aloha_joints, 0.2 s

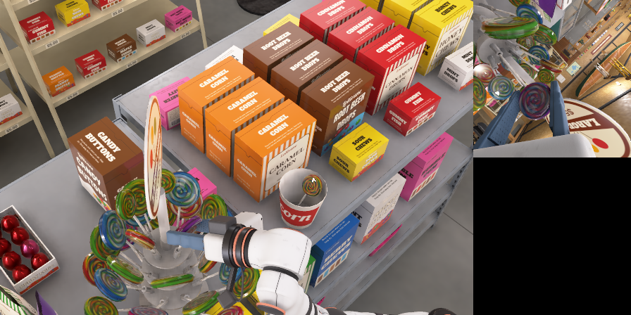R joints 109 -10 50 -26 -95 45, 592 -213 457, 87 -32 -38, 49 72 49, 56. Torso joints 926. Camera 488 274 1282, 1 -63 -78, -100 -4 2
[1.899, -0.169, 0.869, -0.450, -1.652, 0.786, 0.59, 0.926]

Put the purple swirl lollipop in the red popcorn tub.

[1.967, -0.142, 0.807, -0.452, -1.634, 0.810, 0.49, 0.926]
